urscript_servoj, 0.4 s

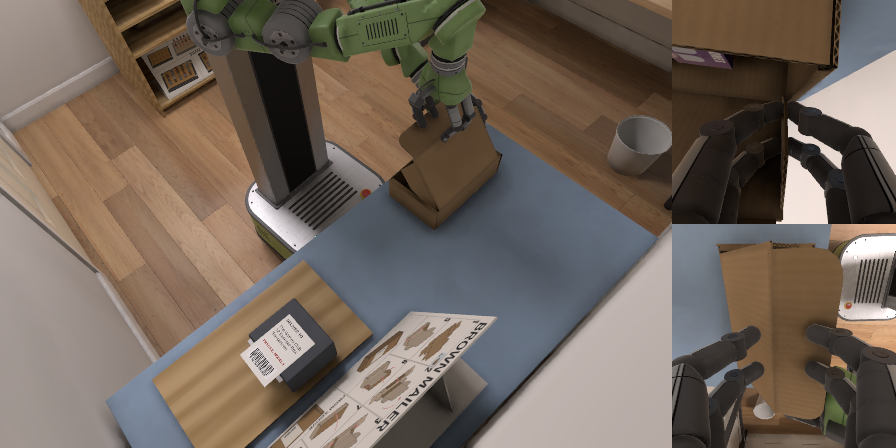R joints -23 3 81 30 62 -150 -95, 518 -13 192, 0 0 -100, -100 0 0, 38, tips 18 -27 146, 18 27 146, -18 27 146, -18 -27 147. L joints -26 -43 56 83 -22 -52 -31, 541 90 101, 87 3 -49, -7 100 -7, 0, tips 19 7 146, 18 -6 146, -18 -7 146, -18 6 146. Torso joints 737. Base. Camera 902 -592 939, -42 31 -85, 70 71 -9
servoj([-0.3972, 0.0506, 1.4127, 0.5247, 1.0839, -2.6209, -1.6574]) # right
rq_move(178) # right
set_thumb([0.018, -0.027, 0.146]) # right
set_index([0.018, 0.027, 0.146]) # right
set_middle([-0.018, 0.027, 0.146]) # right
set_ring([-0.018, -0.027, 0.147]) # right
servoj([-0.4487, -0.7462, 0.9792, 1.4534, -0.3780, -0.9080, -0.5382]) # left
rq_move(255) # left
set_thumb([0.019, 0.007, 0.146]) # left
set_index([0.018, -0.006, 0.146]) # left
set_middle([-0.018, -0.007, 0.146]) # left
set_ring([-0.018, 0.006, 0.146]) # left
set_torso([0.737])
set_base([0.000, 0.000, 0.0000])

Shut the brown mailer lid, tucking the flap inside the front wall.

servoj([-0.3959, 0.0487, 1.4121, 0.5271, 1.0839, -2.6192, -1.6585]) # right
rq_move(177) # right
set_thumb([0.018, -0.027, 0.147]) # right
set_ring([-0.018, -0.028, 0.147]) # right
servoj([-0.4181, -0.7732, 0.9865, 1.4634, -0.3373, -0.8514, -0.6607]) # left
set_thumb([0.019, 0.008, 0.146]) # left
set_index([0.018, -0.007, 0.146]) # left
set_middle([-0.018, -0.008, 0.146]) # left
set_ring([-0.018, 0.007, 0.146]) # left
set_base([0.000, 0.000, 0.0002])
